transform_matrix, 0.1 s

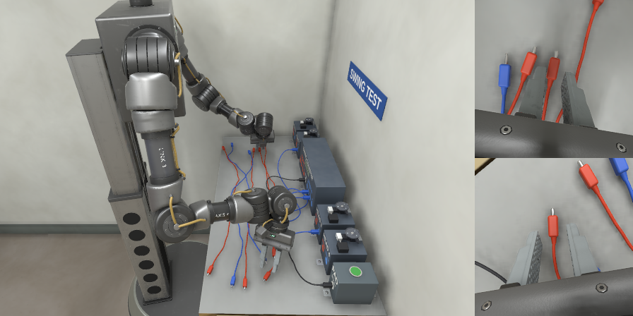R 319 -420 818, -25 -35 -91, -82 57 0, 29. L 463 253 813, 5 50 -87, 99 -11 -1, 19. Base. Camera 146 -963 1590, 13 82 -56, 98 -18 -3
right matrix: -0.519 -0.818 -0.247 0.319 -0.742 0.575 -0.345 -0.420 0.424 0.004 -0.906 0.818; gripper: 0.029
left matrix: 0.094 0.994 0.047 0.463 0.862 -0.105 0.496 0.253 0.498 -0.006 -0.867 0.813; gripper: 0.019
base: 0.000 0.000 0.000

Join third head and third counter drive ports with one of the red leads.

right matrix: -0.517 -0.820 -0.244 0.316 -0.744 0.572 -0.346 -0.424 0.423 0.003 -0.906 0.805
left matrix: 0.087 0.995 0.047 0.463 0.862 -0.099 0.498 0.259 0.500 -0.003 -0.866 0.803
